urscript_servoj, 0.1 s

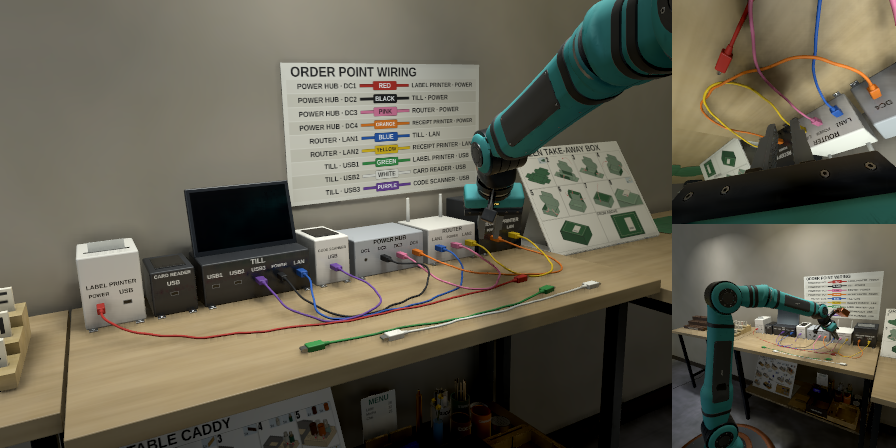R joints 16 8 103 -12 36 20, 803 -245 91, 50 -27 -82, 47 88 0, 19. Camera -97 413 330, 93 -32 -19, -34 -94 -5
servoj([0.2838, 0.1311, 1.7906, -0.2072, 0.6258, 0.3410])
rq_move(212)

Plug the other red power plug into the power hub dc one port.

servoj([0.2494, 0.1213, 1.8032, -0.4168, 0.7006, 0.7214])
